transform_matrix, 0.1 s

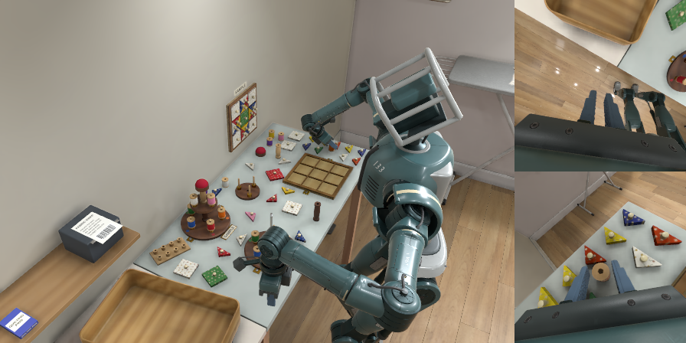R 233 -628 34, -55 -38 -74, -56 83 -1, 41. L 390 428 247, 0 0 -100, -9 -100 0, 15. Base. Camera 316 1167 1241, 12 -78 -61, -99 -14 -1
right matrix: -0.618 -0.559 -0.552 0.233 -0.410 0.829 -0.381 -0.628 0.670 -0.009 -0.742 0.034; gripper: 0.041
left matrix: 0.996 -0.089 0.001 0.390 -0.089 -0.996 0.000 0.428 0.001 -0.001 -1.000 0.247; gripper: 0.015
base: 0.000 0.000 0.000

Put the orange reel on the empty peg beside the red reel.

right matrix: -0.618 -0.559 -0.553 0.232 -0.410 0.829 -0.380 -0.628 0.671 -0.008 -0.741 0.034; gripper: 0.001
left matrix: 0.996 -0.089 0.001 0.390 -0.089 -0.996 0.001 0.429 0.001 -0.001 -1.000 0.246
